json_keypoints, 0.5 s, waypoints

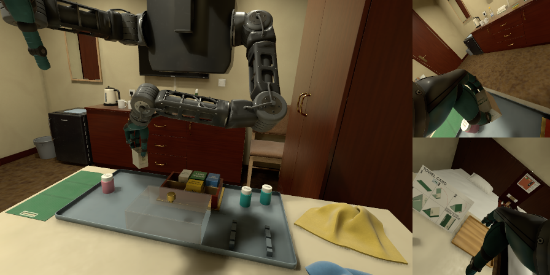R 629 -92 1212, 0 0 -100, 100 0 0, 96, tips 15 -12 123, 21 106 124, 4 106 125, -13 107 122. L 241 -120 936, -1 -2 -100, 62 79 -2, 50, tips 15 -15 124, 24 -80 125, 6 -79 125, -10 -42 56. Camera 862 239 1204, -94 -18 -30, -20 98 4
{"right": {"points": [629.2, -92.1, 1332.3, 571.2, -92.1, 1212.3, 687.2, -92.1, 1212.3], "thumb": [14.9, -12.0, 123.1], "index": [21.1, 105.6, 124.2], "middle": [3.9, 106.3, 125.3], "ring": [-12.6, 106.7, 121.6]}, "left": {"points": [242.3, -118.0, 1056.0, 262.8, -93.0, 935.2, 219.5, -147.9, 936.8], "thumb": [15.4, -14.5, 124.1], "index": [23.7, -79.6, 125.2], "middle": [6.4, -79.5, 124.9], "ring": [-9.9, -42.4, 55.9]}}

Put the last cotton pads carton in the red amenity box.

{"right": {"points": [629.2, -92.0, 1332.4, 571.2, -92.1, 1212.4, 687.2, -92.0, 1212.4]}, "left": {"points": [243.2, -45.1, 1056.1, 267.5, -37.3, 935.7, 215.1, -54.2, 936.6], "thumb": [16.2, -31.1, 121.7], "index": [22.8, -70.3, 124.2], "middle": [6.2, -70.3, 123.1], "ring": [-9.8, -41.7, 56.2]}}
